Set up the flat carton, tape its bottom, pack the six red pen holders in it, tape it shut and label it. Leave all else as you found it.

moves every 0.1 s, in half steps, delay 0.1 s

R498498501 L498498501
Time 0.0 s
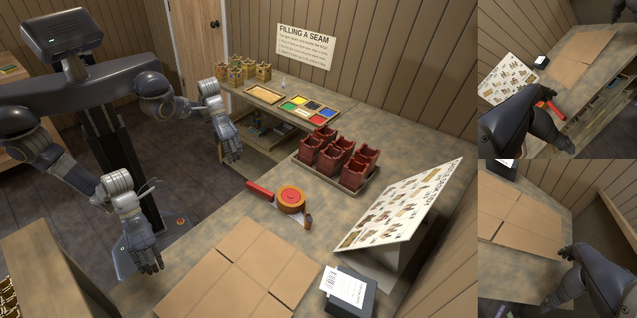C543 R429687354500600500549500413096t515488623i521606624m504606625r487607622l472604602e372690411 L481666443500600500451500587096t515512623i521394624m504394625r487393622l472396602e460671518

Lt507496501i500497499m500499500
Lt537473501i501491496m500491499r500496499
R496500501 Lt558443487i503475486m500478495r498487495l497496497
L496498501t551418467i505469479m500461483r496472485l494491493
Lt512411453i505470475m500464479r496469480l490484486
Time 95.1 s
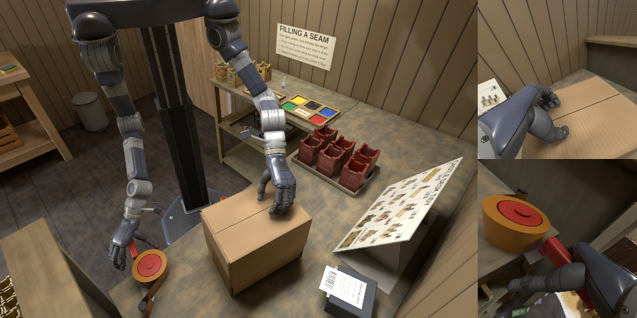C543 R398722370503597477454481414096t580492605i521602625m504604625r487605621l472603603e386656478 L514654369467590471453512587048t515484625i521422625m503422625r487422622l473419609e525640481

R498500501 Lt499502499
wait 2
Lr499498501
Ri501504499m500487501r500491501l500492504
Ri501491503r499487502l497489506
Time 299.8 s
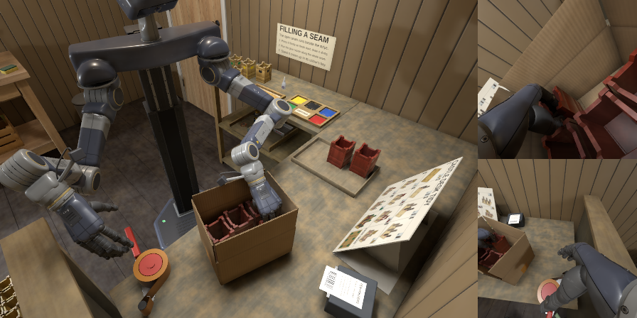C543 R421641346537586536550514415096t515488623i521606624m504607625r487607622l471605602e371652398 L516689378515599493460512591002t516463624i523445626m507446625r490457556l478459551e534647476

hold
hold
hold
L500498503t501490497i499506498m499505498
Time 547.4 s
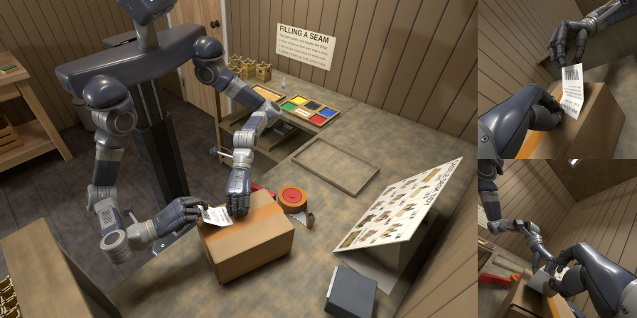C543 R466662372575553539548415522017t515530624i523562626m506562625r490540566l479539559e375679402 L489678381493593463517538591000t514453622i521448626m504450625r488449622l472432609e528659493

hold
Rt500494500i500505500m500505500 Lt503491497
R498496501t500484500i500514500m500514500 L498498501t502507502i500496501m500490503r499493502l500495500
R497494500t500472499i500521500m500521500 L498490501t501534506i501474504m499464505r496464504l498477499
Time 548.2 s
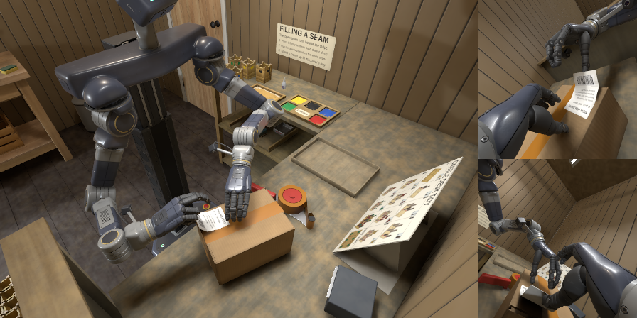C543 R465659371574554539549416522093t515487622i523595626m506594626r490540566l479539559e373678400 L489672381493593464517537591082t514499626i522404627m503401627r485403624l471401605e530656491

R496484501498500504500t504493498 L513462508t501510497
R494484502t501499500 L517466510t500495502
R494484502500500503500t500501500 L518468512t499489505
R496484501498500504500t498504501 L522468514
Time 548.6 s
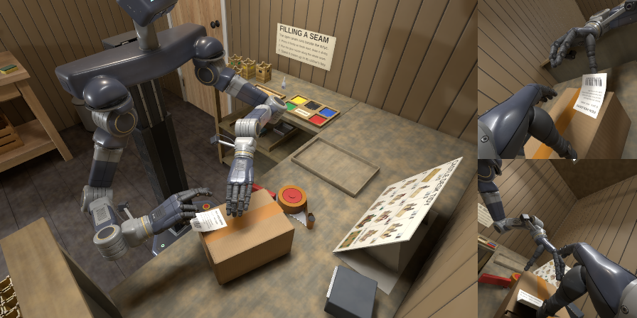C543 R464656371573556539552418523096t518477619i523606624m506606625r490540566l479539559e372676398 L492665382493593463517537591096t515517621i521395624m504394625r488393622l472397603e533652492

R496484501t498506502 L524470513t500497501
R496484501498500504500t498507502 L524470513
R494484502t498506502 L524470513
R494484502498500504500t498505502 L522470514
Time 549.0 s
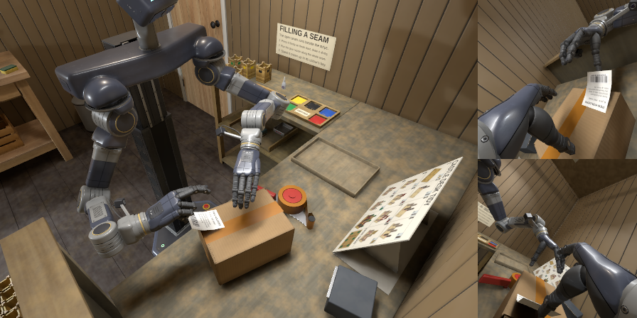C543 R463653370571559538554420524096t516484621i523606624m506606625r490540566l479539559e371675396 L497658385493593463517537591096t515513623i521394624m504394625r488393622l472397603e535648495

R493484500t499504502 L521470512
R494484499498500501500 L522470511e512478511
R496484501498500504500t500502501 L524472513
R496484501e489484484 L524472513
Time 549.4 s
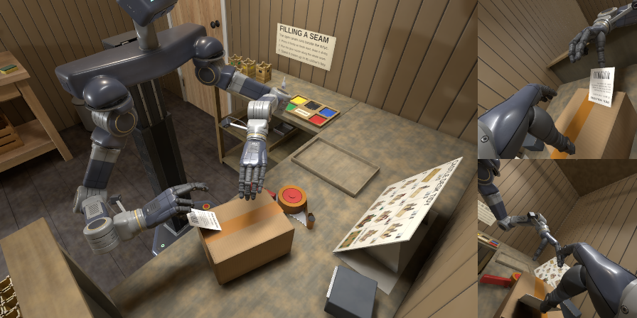C543 R462650370570561537556421525096t515489623i523606624m506606625r490540566l479539559e369672394 L502652387493593463517537591096t515513623i521394624m504394625r488393622l472397603e538644497

R496484501500500503500 L522472514
R494484502498500504500t500499500 L521470512
R494482502 L524470513
R496484501498500501500t500498499 L524470513
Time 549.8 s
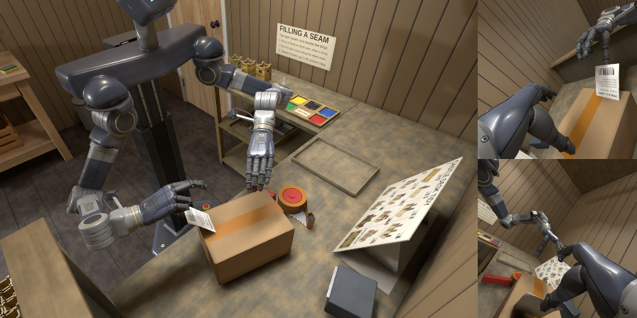C543 R461647369568564536558423526096t515489623i523606624m506606625r490540566l479539559e367670391 L507646389493593463517537591096t515513623i521394624m504394625r488393622l472397603e539641499

R496484501500500503500 L524470513
R496484501498500504500 L522472511
R496484501498500504500 L521472512
R496486501 L518476512
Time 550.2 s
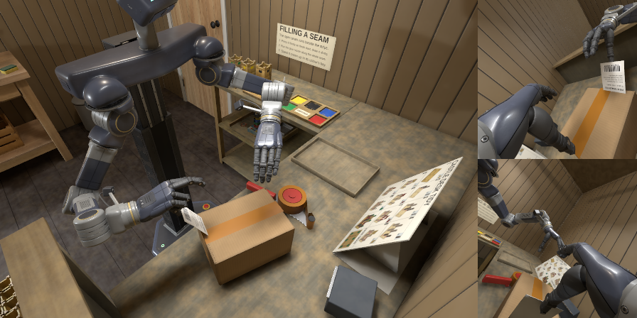C543 R460643369566566536560425527096t515488623i523606624m506606625r490540566l479539559e366667388 L513640391493593463517537591096t515513623i521394624m504394625r488393622l472397603e541638500

R496490501498500501500t501500500 L514482510
R496492501498500501500 L509486506e504488502
L505492504e504490502
Rt501500499
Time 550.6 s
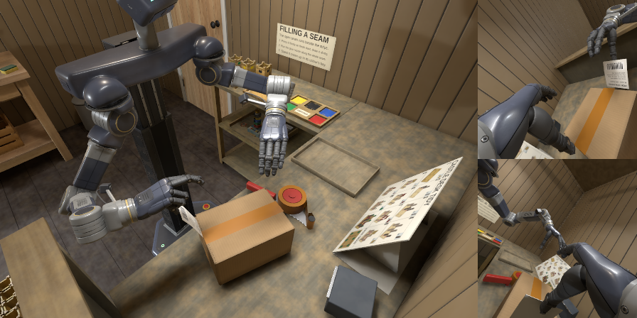C543 R459641368566567535561426527096t515488623i523606624m506606625r490540566l479539559e366666387 L515636393493593463517537591096t515513623i521394624m504394625r488393622l472397603e541636501

Rt500500499
Rt500498499
Rt499497499 L498498504
hold
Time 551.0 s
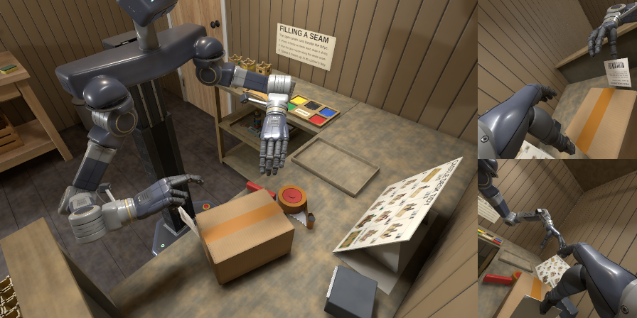C543 R459641368566567535561426527096t516487622i523606624m506606625r490540566l479539559e366666387 L516636393493593463517537591096t515513623i521394624m504394625r488393622l472397603e541636501

hold
hold
hold
hold
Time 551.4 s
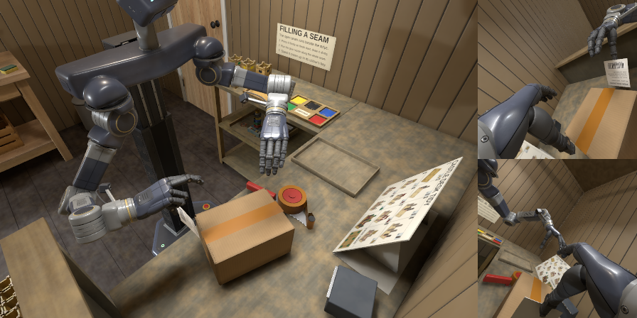C543 R459641368566567535561426527096t515484621i523606624m506606625r490540566l479539559e366666387 L516636393493593463517537591096t515513623i521394624m504394625r488393622l472397603e541636501

hold
hold
hold
hold
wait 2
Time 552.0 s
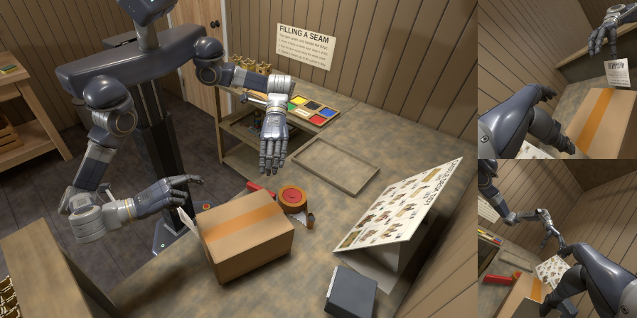C543 R459641368566567535561425527096t515484621i523606624m506606625r490540566l479539559e366666387 L516636393493593463517537591096t515513623i521394624m504394625r488393622l472397603e541636501

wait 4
Rt499500499
hold
hold
Rt500499500
hold
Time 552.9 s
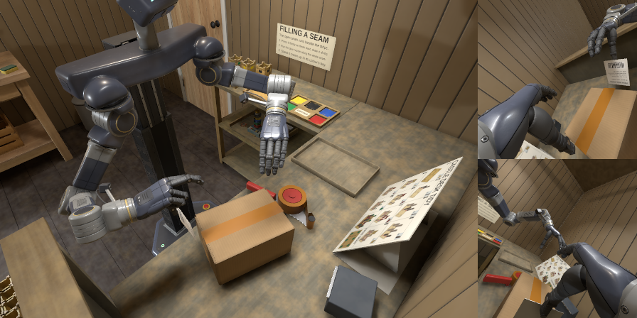C543 R459641368566567535561425527096t514484620i523606624m506606625r490540566l479539559e366666387 L516636393493593463517537591096t515513623i521394624m504394625r488393622l472397603e541636501

hold
hold
hold
hold
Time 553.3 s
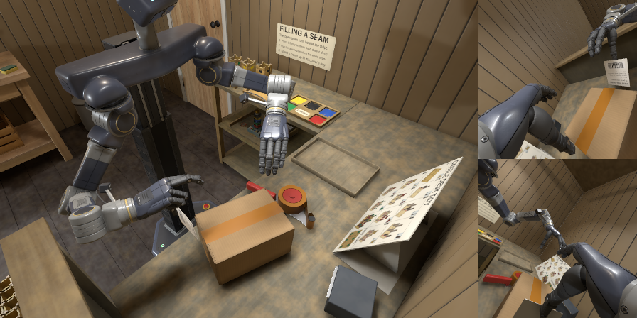C543 R459641368566567535561425527096t514483620i523606624m506606625r490540566l479539559e366666387 L516636393493593463517537591096t515513623i521394624m504394625r488393622l472397603e541636501

hold
Rt501500500
hold
hold
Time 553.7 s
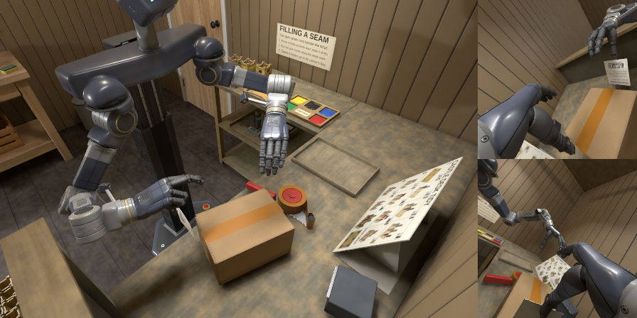C543 R459641368566567535561425527096t514483620i523606624m506606625r490540566l479539559e366666387 L516636393493593463517537591096t515513623i521394624m504394625r488393622l472397603e541636501

hold
hold
hold
hold
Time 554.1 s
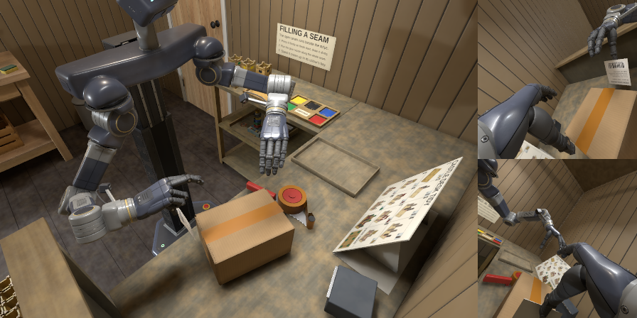C543 R459641368566567535561425527096t515483620i523606624m506606625r490540566l479539559e366666387 L516636393493593463517537591096t515513623i521394624m504394625r488393622l472397603e541636501

hold
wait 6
Rt499500500
hold
hold
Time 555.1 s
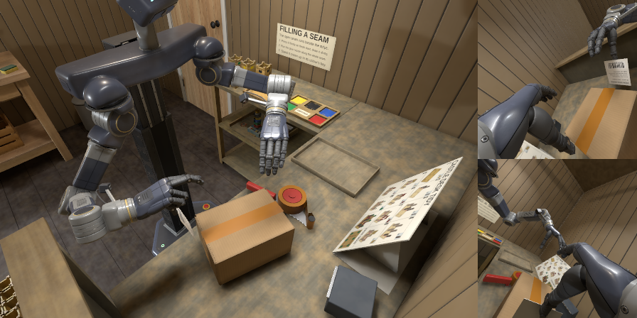C543 R459641368566567535561425527096t514483620i523606624m506606625r490540566l479539559e366666387 L516636393493593463517537591096t515513623i521394624m504394625r488393622l472397603e541636501

hold
hold
hold
hold
hold
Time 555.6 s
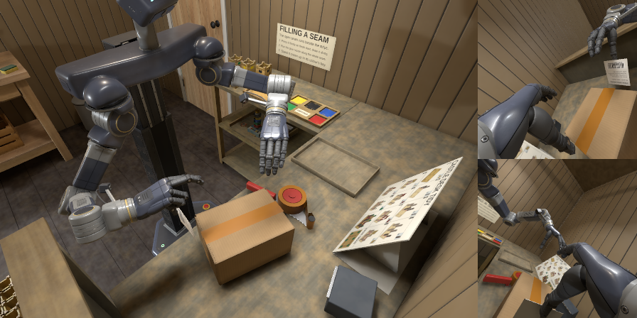C543 R459641368566567535561425527096t514483620i523606624m506606625r490540566l479539559e366666387 L516636393493593463517537591096t515513623i521394624m504394625r488393622l472397603e541636501

Rt501500500
hold
hold
hold
hold
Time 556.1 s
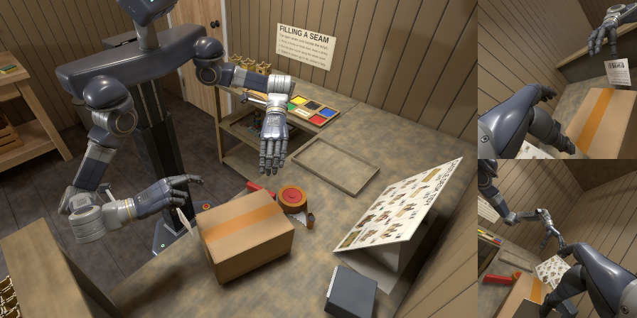C543 R459641368566567535561425527096t515483620i523606624m506606625r490540566l479539559e366666387 L516636393493593463517537591096t515513623i521394624m504394625r488393622l472397603e541636501

hold
hold
hold
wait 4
Rt499500500
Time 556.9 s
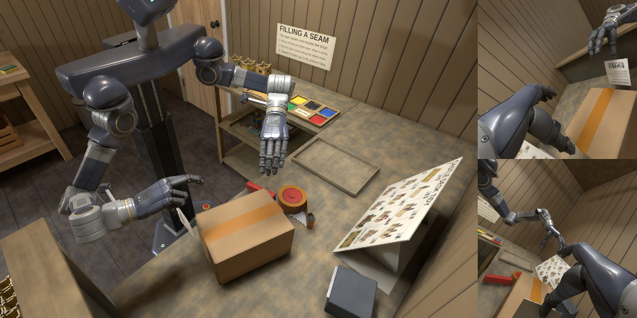C543 R459641368566567535561425527096t515483620i523606624m506606625r490540566l479539559e366666387 L516636393493593463517537591096t515513623i521394624m504394625r488393622l472397603e541636501

hold
hold
hold
hold
hold
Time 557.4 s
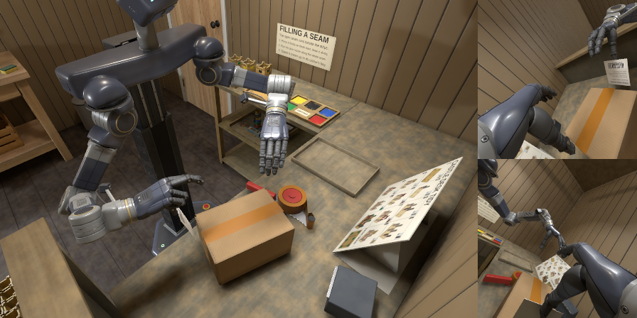C543 R459641368566567535561425527096t514483620i523606624m506606625r490540566l479539559e366666387 L516636393493593463517537591096t515513623i521394624m504394625r488393622l472397603e541636501

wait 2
Rt501500500
Rt501505503i500490502m500495500 Lt500490502i500510502m500505500r500505500l500504502
R501498504t501506503 L500500503
Ri500492501m500495500 L502504503i500508501m500505500r500505500l500504502
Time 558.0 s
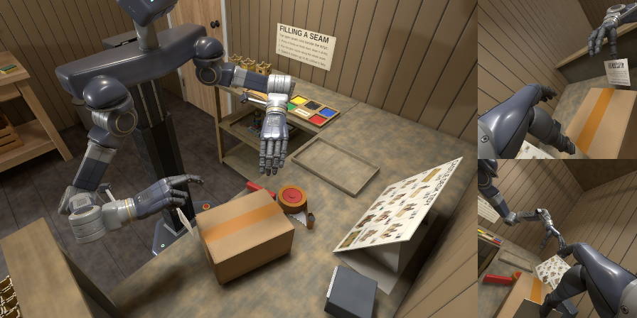C543 R459641368566567535561425527096t515486622i523601625m506604625r490540566l479539559e366666387 L516636393493593463517537591096t515508624i521399625m504396625r488396622l472400604e541636501

R502498503i500496500m500495500 L505506504t500495500i500504500m500505500r500505500l500505502
R503496505t500501501i500497500m500495500 L506508505i500504500m500505500r500505500l500505502
R503496505i500496500m500495500 L507510507t499497500i500504500m500505500r500505500l500505502
R503496505i500496500m500495500 L507510507t499496500i500504500m500505500r500505500l499506501
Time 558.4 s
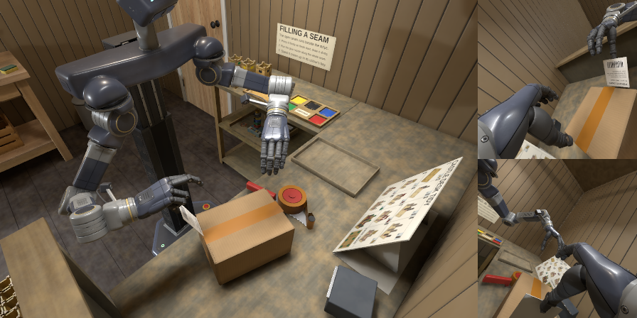C543 R460641369566567535561425527091t515489623i523594626m506597625r490540566l479539559e366666387 L517638393493593463517537591081t516501625i521407626m504402625r488402622l473409609e541637503

R505496504i500496500m500495500 L507510507t500496500i500504500m500505500r500505500l499504500
R505496504i500496500m500495500 L507510507i500504500m500505500r500505500l500503500
R503496505i500496500m500495500 L507510507t500497500i500504500m500505500r500505500l500499499
R503496505i500496500m500495500 L508510504t500496500i500504500m500505500r500505500l499497498
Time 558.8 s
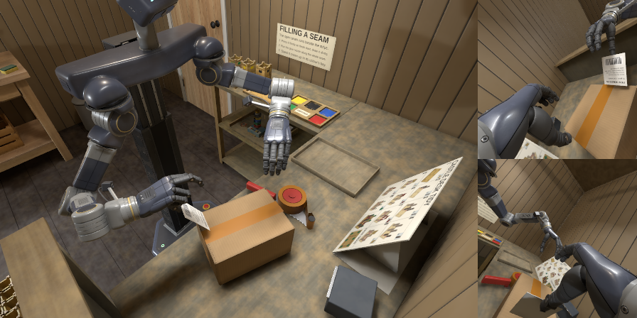C543 R461640369566567535561426527086t515489623i523590626m506592625r490540566l479539559e366666386 L518640394493593463517537591073t515497625i521411626m504408625r488408622l473417611e540639504

R505496504i500496500m500495500 L508510504i500504500m500505500r500505500l499496498
R505496504i500496500m500495500 L507510507t500496500i500504500m500505500r500505500l499492498
R503496505i500496500m500495500 L507510507t500496500i500504500m500505500r500505500l499492498
R505496507i501496500m500495500 L507510507t500496500i500504500m500505500r500505500
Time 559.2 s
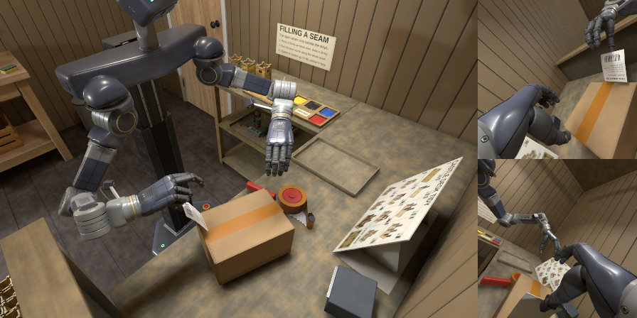C543 R462640370566567535561425527080t515489623i523584626m506585625r490540566l479539559e367666386 L520643395493593463517537591062t515492625i521416626m504414625r488414622l473414610e540641506

R505496507i501495500m500495500 L507510507t500496500i500505500m500505500r500505500
R503496505i500495500m500495500e497492495 L507510507t500496500i500505500m500505500r500505500
R503496505i500495500m500495500 L509510506t500496500i500505500m500505500r500505500
R503496505i500495500m500495500 L508510504t500496500i500505500m500505500r500505500
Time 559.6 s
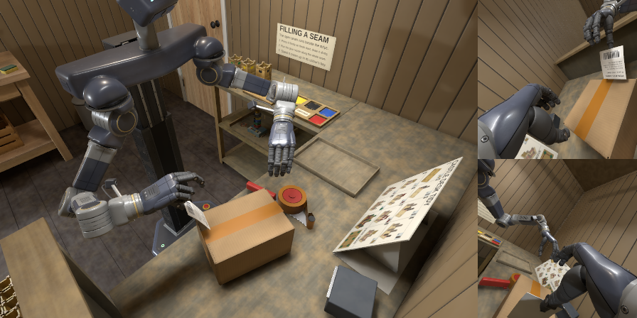C543 R464639370566567535561426527074t515489623i524578626m506579625r490540566l479539559e367665385 L522645396493593463517537591052t515488625i521422626m504420625r488421622l472410609e539643507

R505496504i500494500m500495500 L506510505t500496500i500506500m500505500r500505500
R505496504i500494500m500495500 L507510507t500496500i500506500m500505500r500505500
R503496505i500494500m500495500 L507510507t500496500i500506500m500505500r500505500
R503496505i500494500m500495500 L506510505t500496500i500506500m499505500r500505500
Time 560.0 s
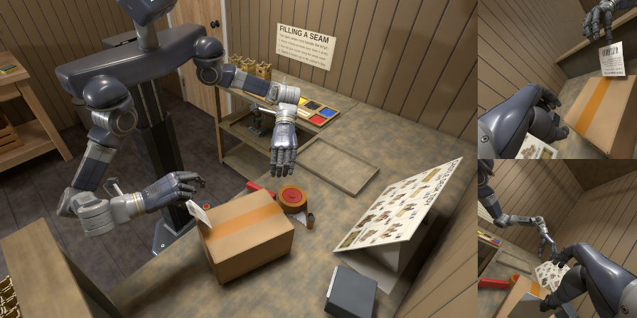C543 R465639371566567535561426527068t515489623i524572626m506573625r490540566l479539559e367665384 L524648397493593463517537591041t515483625i521429626m505427625r488427622l472410609e538645508

R503496505i500494500m500495500 L506510505t500496500i500506500m499505500r500505500
R505496504i500494500m500495500 L507510507t500495500i500506500m500505500r500505500
R509496506i500494500m500495500 L507508507t500495500i500506500m500505500r500505500
R514498510498500501500i500494500m500495500 L506508505t500495500i500506500m500505500r500505500
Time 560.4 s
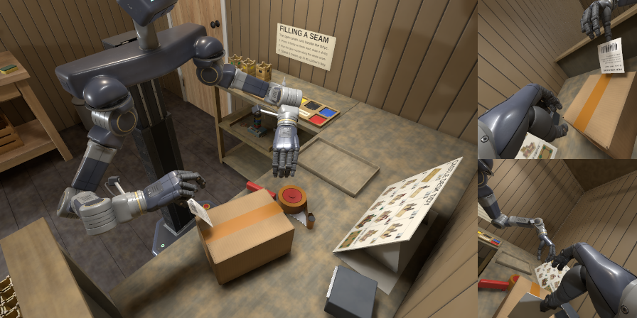C543 R466638371566567535561426527061t515489623i524564626m506567625r490540566l479539559e368665384 L526650398493593463517537591029t515478625i521436626m504433625r488433622l472410609e537647510

R524500513497500502500i500494500m500495500 L504510502t500495500i500506500m500505500r500505500e500500507
R534500518498502504500i500494500m500495500 L502512503t500495500i500506500m500505500r499505500e501500504
R541500520496502505500i500494500m500495500 L500510503t500495500i500506500m500505500r499505500
R543500523495502503500i500493500m500495500 L500510503t500495500i500507500m500505500r500505500
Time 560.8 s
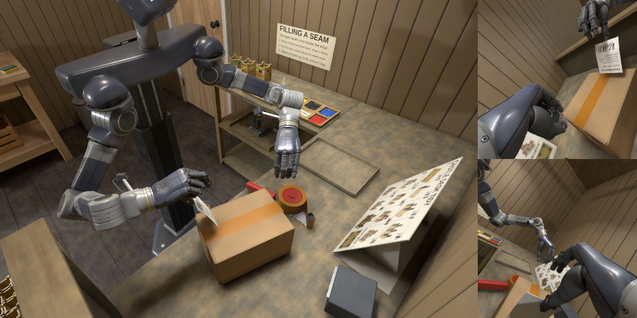C543 R472638374564569534563427528055t515489623i524557626m506561625r490540566l479539559e370663380 L527652398493593463517537591017t515473625i521443626m504439625r488439622l472410609e537647511

R545502522495502503500i500494499m500495500e517486479 L500510503t500495500m500505500r500505500
R545502522496502505500m500495500e517484476 L500510503t500495500i500504499m500505500r500505500
R545502522496502505500m500495499e522486475 L498508501t500495500m500505500r500505500
R542504522497502502500t500504501m500499499e523488477 L498510501t500495500m500505500r500505500
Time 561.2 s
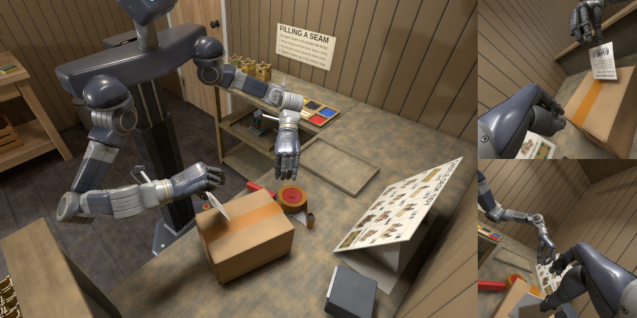C543 R482639379562572531566431530048t515489623i524550625m506555626r490540566l479539559e374660375 L527655398493593463517537591004t516467625i521450625m504445626r487445622l472410609e536648511

R538508520497502502500t500509503i499498500m500499499r500500499 L498510501t499495500m500504500
R531512517498502504500t500515503i498495498m500497498r500500497l501501498 L500510503t499495499
R528514515497502502500t500519503i498493497m500494497 L500508503t500494500
R528516515t500515502i498494497r500500497l501500497 L500508503t500497499i500501500
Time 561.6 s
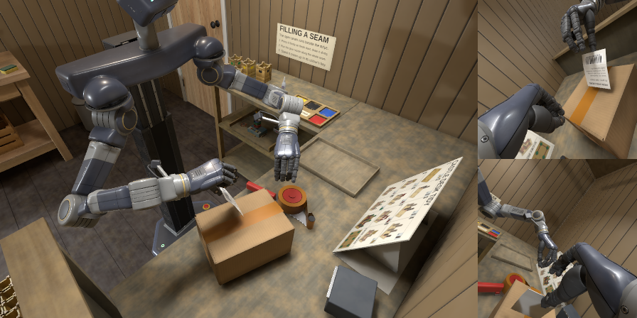C543 R490641382560575529568433530034t515500626i523547624m506552624r490540564l479539558e378659372 L527657398493593463517537591000t515461625i521449625m504449626r487449622l472410609e535650511

R525516514498500501500t500510501m499496499r500500497l500500498 L498510501t501492497i500505498m500502498
R524516513t500505500r500500497l500500498 L498510501t501487495i499508497m500504498
R524514513498502501500i500499500m500499500r500500497l500500498 L497510502t502483493i499510496m501504498
R522512511497502502500r500500497l501501498 L498508504t501492498i499505499m500501500
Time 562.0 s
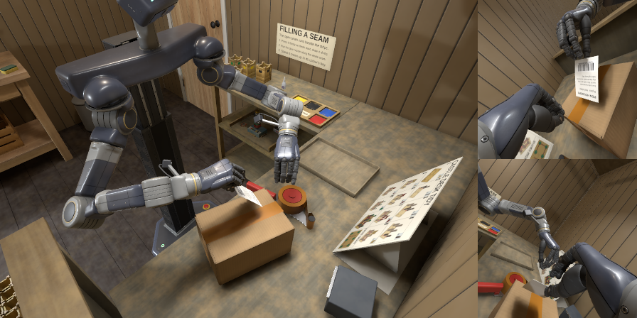C543 R496645385560575528569434531017t515513627i521543622m505547622r491540561l479540556e382660371 L527660398493593463517537591000t514458624i521450625m504451624r487449622l472410609e534651512

R514510510i500499500m500499499l500501498 L500506503t501498499i500503499m500499500
R509506506t500507499i499497499m500495499r500501498l500501498 L498502501i499503499
Rt501521494i499497499m499492499r499501498l500500498 Li500503499m500501500
R500500503l500501498 Lm500501500
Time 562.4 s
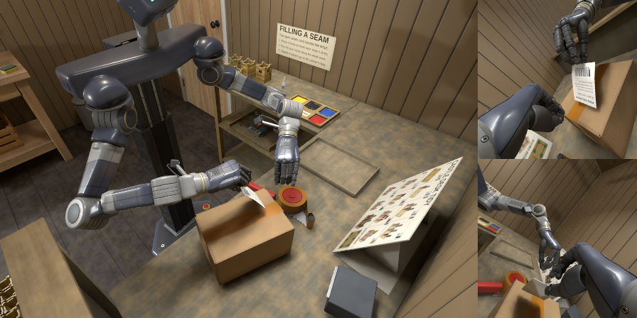C543 R500647386559576526570435531010t515517627i521541622m506544621r491540558l479541553e384660370 L527661398493593463517537591000t515459624i521449626m504450625r487449622l472410609e534652512

Rt501513495r499501499 Lt501497499
Rt500505498i500498499
Rt500504499i499497499r500502499 L498500501
R497504502501498502500e498496497 L496500501
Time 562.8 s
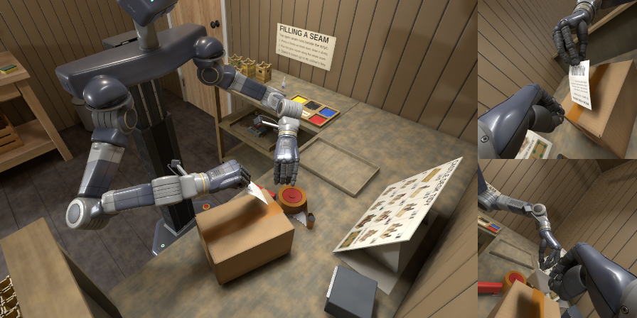C543 R500647386559576526570435531000t516528623i521540622m504540621r490541557l478541551e384660370 L527661398493593463517537591000t515459624i522449626m504451625r487449622l472410609e534652512

R496510501i499497499e498498501 L492502499
R493518500504498502500e499508508 L486504498
R490524500506496501500e499514513 L485504496i499503499
R489528498506496501500 L482504495
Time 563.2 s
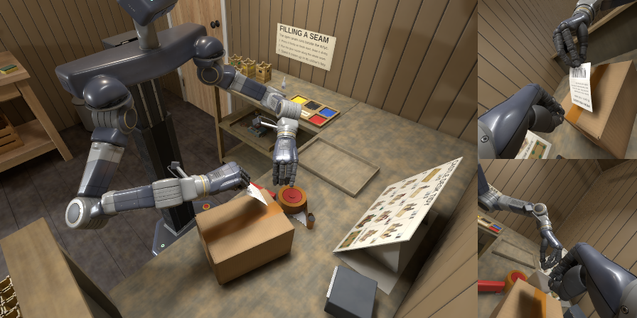C543 R499650386557577529570436531000t516527623i521539621m504540621r490543556l478542551e383661372 L525662397493593463518537591000t515459624i522449626m504451625r487449622l472410609e534653511

R489528498504496499500 L481504494
R484528499505496497500 L481506494
R482528495505498494500 L479506495i500502499
R479526495506498491500 L479506495
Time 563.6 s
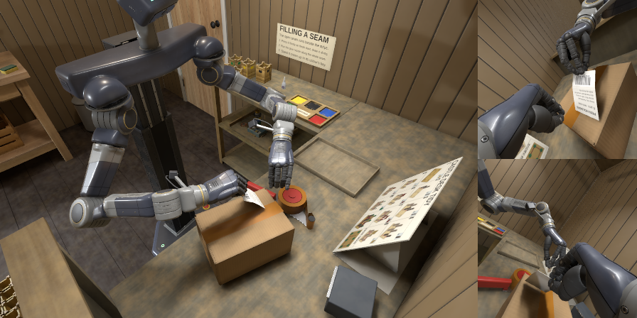C543 R496657385558574534568433530000t516527623i521539621m504540621r490543556l478542551e381667378 L521663395493593463517537591000t515459624i521449626m504451625r487449622l472410609e533654510

R478524493505498489500 L481504494
R477524492505500487500 L481504494
R477526492507500485500 L481506494
R477526492507500483500 L479506495i499503499
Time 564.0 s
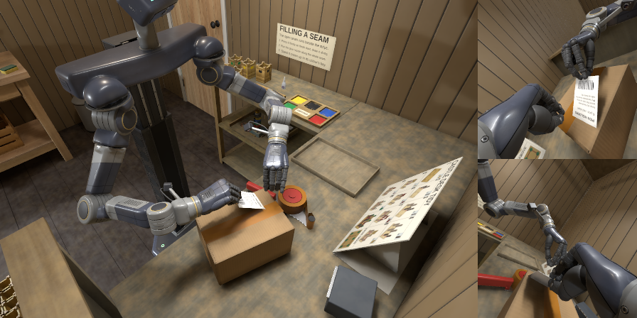C543 R492662383564567537561426527000t516527623i521539621m504540621r490543556l478542551e380674389 L517664394493593463517537591000t515459624i522449626m504451625r487449622l472410609e533655508

R477524492507500483500m501498499e500524542 L479506495
R479524495507500483500 L478506493
R482524495506500484500t500505499 L477508492e500500490
R485520496507498485500 L476510490
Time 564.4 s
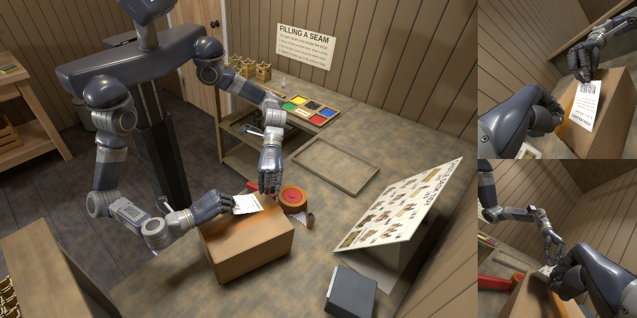C543 R488667382573555541550417522000t516527623i521539621m505539621r490543556l478542551e381680399 L513666392493593463517537591000t515459624i521449626m504451625r487449622l472410609e532655506

R488516496507498485500 L476510490
R490514497505500487500 L475512493
R492512499505500489500 L475512493
R493508500503500493500 L482508495
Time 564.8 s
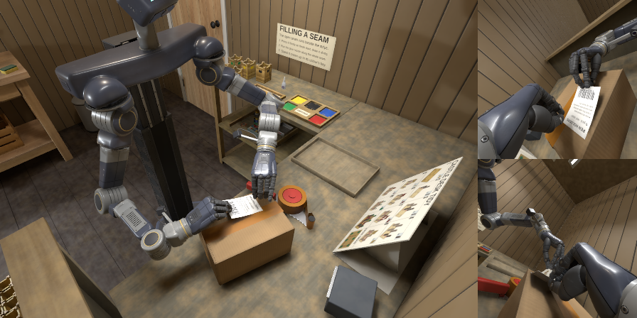C543 R485671381578545543541411519000t516527623i521539621m505539621r490543556l478542551e383682404 L508669389493593463517537591000t515459624i521449626m504451625r487449622l472410609e531657503

R496506501502500496500 L488504496
hold
L497500502
R500500503
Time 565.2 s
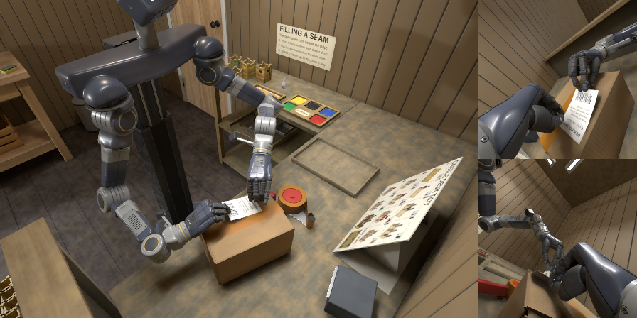C543 R485672380579542544539409517000t516527623i521539621m505539621r490543556l478542551e383683405 L506670388493593463517537591000t515459624i521449626m504451625r487449622l472410609e530658503

Rm500498498 Li500502499
hold
hold
Rm500499500 L498502501
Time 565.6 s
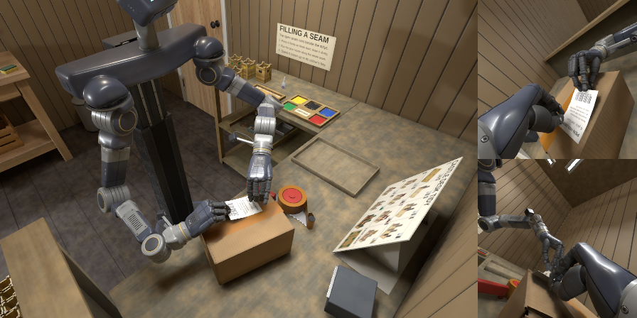C543 R485672380579542544539409517000t515527623i520539621m505539620r490543556l478542551e383683405 L506670389493593463517537591000t515459624i521449625m504451625r487449622l472410609e530658503

R498498501 L498506501
L500514503
Rm500499499 L500520503
L500522503i500503499
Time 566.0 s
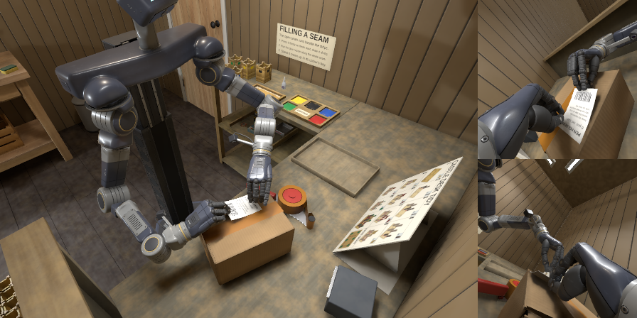C543 R485672380579542544539409517000t516527623i520539621m505539621r490543556l478542551e383683404 L506672389493593463517537591000t515459624i521449625m504451625r487449622l472410609e529659504

L500520503
L501518502
Rm500498499 L500516500
L500514503e500500503
